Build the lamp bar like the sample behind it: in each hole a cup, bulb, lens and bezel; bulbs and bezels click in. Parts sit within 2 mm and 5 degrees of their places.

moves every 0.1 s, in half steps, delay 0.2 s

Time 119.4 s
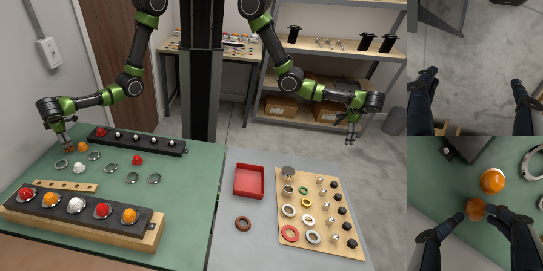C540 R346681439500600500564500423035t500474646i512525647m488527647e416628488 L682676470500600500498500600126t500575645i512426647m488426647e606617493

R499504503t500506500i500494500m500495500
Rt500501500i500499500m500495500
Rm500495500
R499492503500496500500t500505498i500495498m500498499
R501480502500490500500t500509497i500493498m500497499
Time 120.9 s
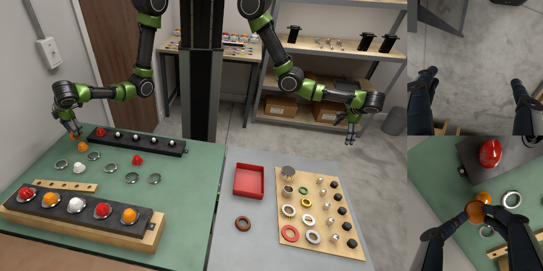C540 R359666443500600500589500454025t500479645i512521647m488521646e426634497 L682676470500600500498500600126t500575645i512426647m488426647e606617493

R584490531499452498500
R584494531499452498500
R586498530500452500500
R586502530500452500500
R586506530500454500500
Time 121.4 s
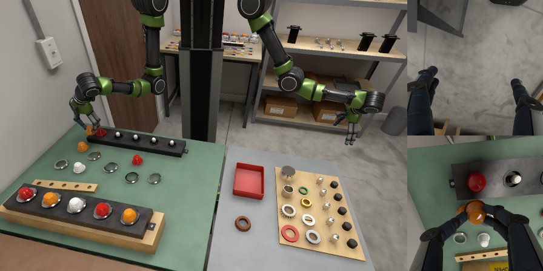C540 R378663449500600500599500490025t500479645i512521647m488521646e441638514 L682676470500600500498500600126t500575645i512426647m488426647e606617493

R583508532499454498500
R579510529499456498500
R569512526499458498500
R557514521499462498500
R543514516500466500500
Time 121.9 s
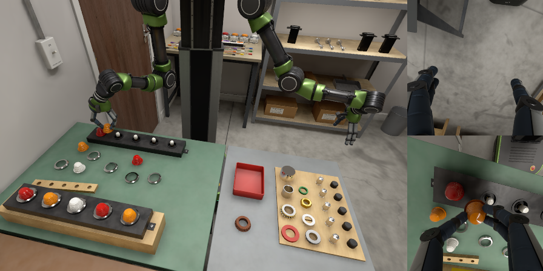C540 R393665454500600500598500519025t500479645i512521647m488521646e449637527 L682676470500600500498500600126t500575645i512426647m488426647e606617493

R526512512500476500500
R513510506
hold
R498504501499500498500
hold
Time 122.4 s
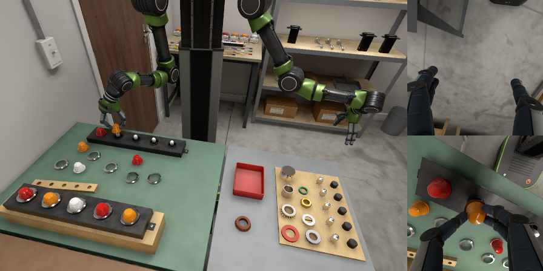C540 R400667456500600500593500537025t500479645i512521647m488521646e454635537 L682676470500600500498500600126t500575645i512426647m488426647e606617493

hold
hold
R498512501504500500500
R497524499507500500500
R497532499
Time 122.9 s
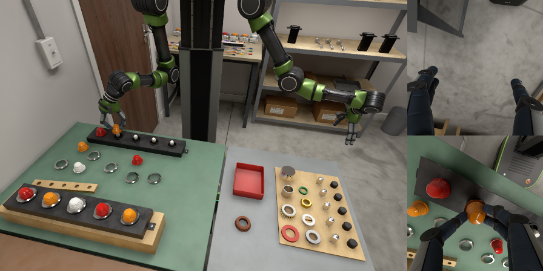C540 R400668456500600500593500536025t500479645i512521647m488521646e454635537 L682676470500600500498500600126t500575645i512426647m488426647e606617493

R496532500
R498528501
R499524503
R499520503
R499516503
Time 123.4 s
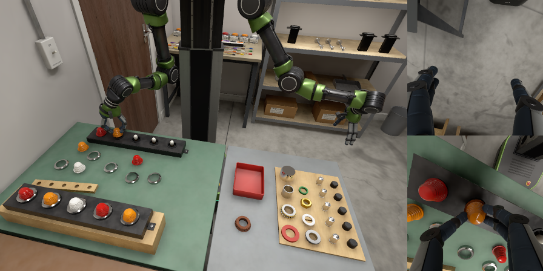C540 R400673456500600503593499536025t500479645i512521647m488521646e453635537 L682676470500600500498500600126t500575645i512426647m488426647e606617493

R498510501
R498506501
hold
hold
hold
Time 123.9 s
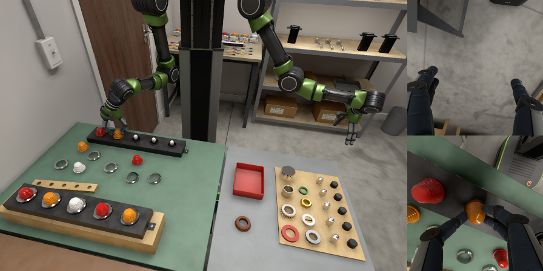C540 R400676456500600503593499536025t500479645i512521647m488521646e453635537 L682676470500600500498500600126t500575645i512426647m488426647e606617493

R497500502500498500500t500507498i500493498m500495498
Rt500502499i500498499m500498499
Rt500499500i500501500m500501500
R498496501t500498500i500502500m500502500
R499482503t500497500i500503500m500503500
R496464500500502500500t500496500i500504500m500504500
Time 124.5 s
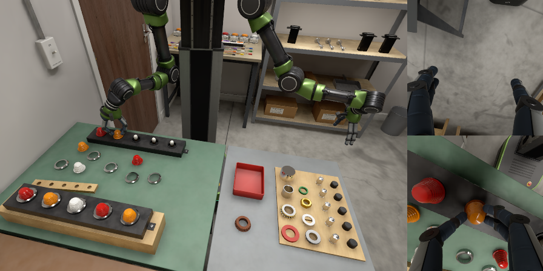C540 R400676456500600503593499537028t500478645i512522647m488522646e453635537 L682676470500600500498500600126t500575645i512426647m488426647e606617493

R477450493498504501500t500488500i500511500m500512500
R454446481497508499500t500490500m500509500
R423460470497508499500
R398478459497510499500m500502500
R382498452500510500500t500499500m500501500
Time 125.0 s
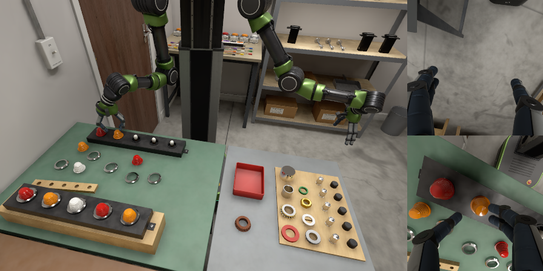C540 R395668454500600502594499534050t500466646i512533647m488533646e451637531 L682676470500600500498500600126t500575645i512426647m488426647e606617493

R377510451498510501500
R379520452498510501500
R386526455497510499500
R404532462498508501500
R428536471497508502500
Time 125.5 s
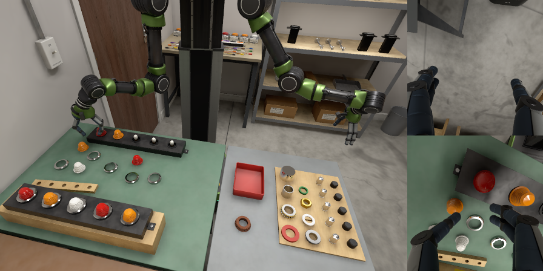C540 R371670444501600501596499528052t500465646i512534647m488533646e440637513 L682676470500600500498500600126t500575645i512426647m488426647e606617493

R457530484
R480520494
R493510500
hold
hold
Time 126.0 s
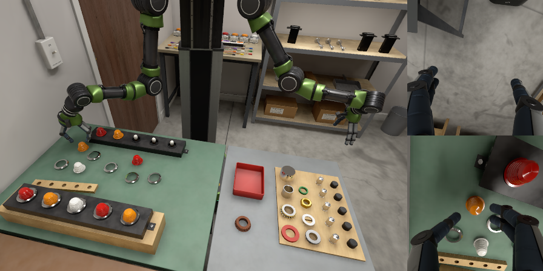C540 R362675440500600500597500524052t500465646i512534647m488533646e435637508 L682676470500600500498500600126t500575645i512426647m488426647e606617493

hold
R498514501t500504500i500495499m500496500
R498528501t500505500i500494499m500495500
R498538501t500505500i500495500
R498538501t500505500i500495500m500495500
R499532503t500505500i500495500m500495500
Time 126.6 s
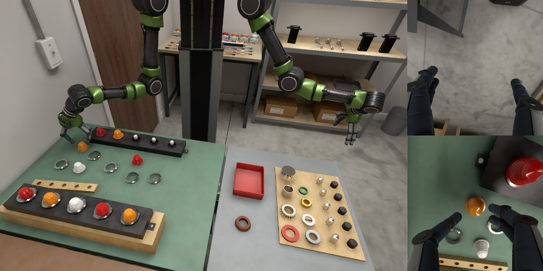C540 R362677440500600500597500524046t500468646i512531646m488531646e435637508 L682676470500600500498500600126t500575645i512426647m488426647e606617493

R499522503t500505500i500495500m500495500
Rt500505500i500495500m500495500
Rt500505500i500495500m500495500
R498502501t500505500i500495500m500495500
R499498503t500501500i500495500m500495500
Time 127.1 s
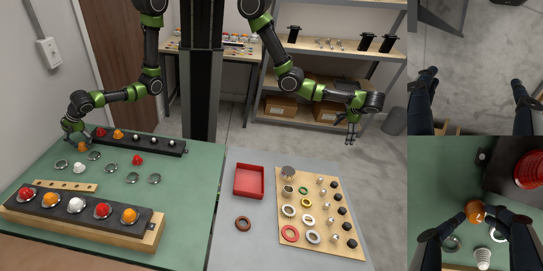C540 R362683440500600500597500524030t500476646i512523646m488523646e436637509 L682676470500600500498500600126t500575645i512426647m488426647e606617493

R505484501500496500500t500502499i500499499m500499499
R518468503500494500500t500506498i500497499m500497499
R547454504500488500500t500510496i500495498m500496498
R579448506499484498500i500494498m500494498
R606450506499480498500i500493498
